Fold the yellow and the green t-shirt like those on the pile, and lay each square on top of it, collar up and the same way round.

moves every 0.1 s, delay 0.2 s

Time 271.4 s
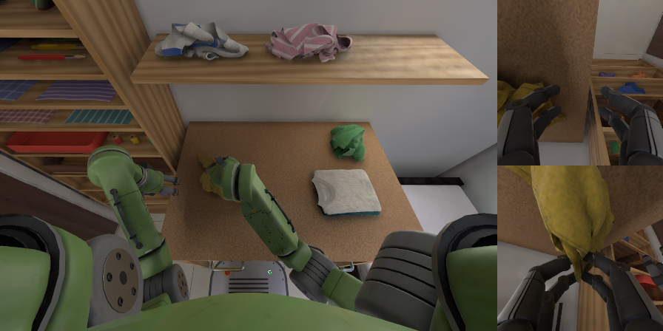C557 R473637336466573559417507444002t518491647i518509647m482508647r482492647e541636256 L424648323500597525400500500060t518538647i518462647m482462647r482538647e450629248 E500557

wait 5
R502498498
L501496498
Re502494498 L501493499e500493500
Re504491496 L501489499e500489500
R502498498e505489495 L501486499e500487500
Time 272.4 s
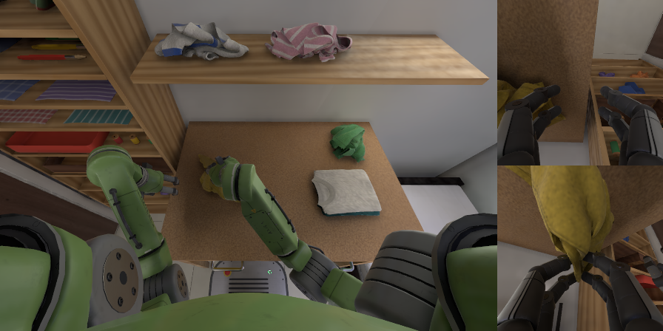C557 R473638336466573559417507444002t518491647i518509647m482508647r482492647e541636256 L424648323500597525400500500060t518538647i518462647m482462647r482538647e450629247 E500557

Re506489495 L501484498e500486500
R501499499e500500500 L501499499e500500500
hold
L501504499
hold
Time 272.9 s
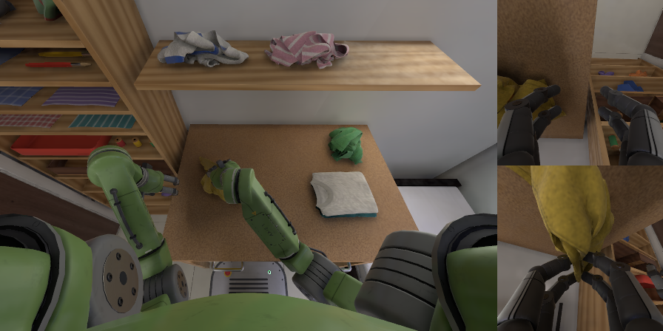C557 R473641337466573559417507444002t518491647i518509647m482508647r482492647e542636255 L424648323500597525400500500060t518538647i518462647m482462647r482538647e450629248 E500557

hold
R502498497
hold
hold
hold
